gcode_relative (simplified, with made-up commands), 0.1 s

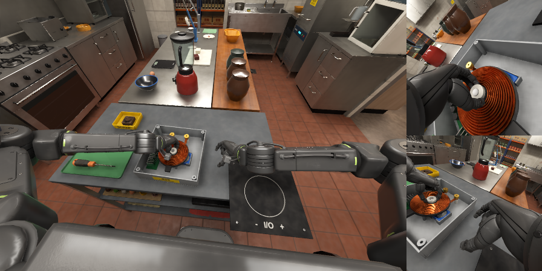R 403 -24 153, -6 43 -90, 99 16 1, 40, tips 12 3 105, 13 75 105, 5 36 62, -8 34 56, -17 33 50. L 458 185 76, 0 0 -100, -94 34 0, 28, tips 13 -18 104, 20 -58 105, 5 -60 105, -8 -36 47, -18 -35 43. Base. Head 6 52. Camera 129 8 628, 62 6 -78, 10 -99 0

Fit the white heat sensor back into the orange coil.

T1 G91 G1 X0.0 Y0.0 Z0.0 A0.0 B0.0 C0.0 S39.8
T2 G91 G1 X0.0 Y0.0 Z0.0 A0.0 B0.0 C0.0 S13.6
T2 M100 (thumb) 0.0 9.0 3.0
T2 M100 (index) 0.0 -3.0 1.0
T2 M100 (middle) 0.0 -5.0 2.0
